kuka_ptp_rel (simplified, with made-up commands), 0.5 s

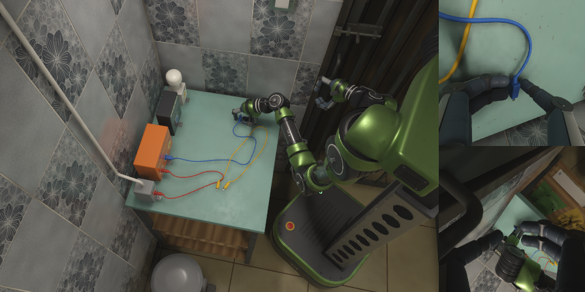R joints -34 -43 143 -64 -43 -95, 377 -140 955, 67 18 -72, -73 32 -60, 24, tips 0 -21 130, 12 20 130, -12 20 130. L joints -30 7 87 -57 -66 -107, 583 79 791, 33 18 -93, 79 48 38, 15, tips 0 21 145, 12 -12 130, -12 -12 131. Torso joints 609. Base. Camera 36 731 2156, 34 -32 -89, -71 -70 -2

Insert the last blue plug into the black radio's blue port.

R: GRIP(24.4)
L: PTP_REL {A1 0.12, A2 0.22, A3 -0.24, A4 0.03, A5 0.11, A6 -0.05}
L: GRIP(14.1)
L: SET_thumb({thumb_x 0.0, thumb_y -4.6, thumb_z 0.0})
